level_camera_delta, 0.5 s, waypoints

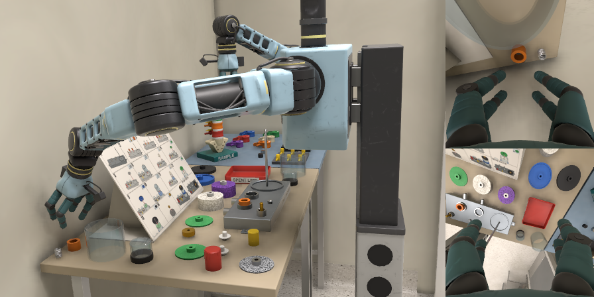R 11 183 1529, -1 100 0, -5 0 100, 112, tips 19 -66 131, 19 66 131, -19 66 131, -19 -66 131. L -413 414 1098, -38 89 23, -52 0 -85, 42, tips 19 29 131, 19 -29 131, -19 -29 131, -19 29 131. Base. Camera 506, -1 23 97, 100 5 0

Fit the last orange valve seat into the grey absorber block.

R500500500500500500500t500500500i500500500m500500500r500500500 L490523508501478503499t500499501i500500499m500500499r500500500 B500500500
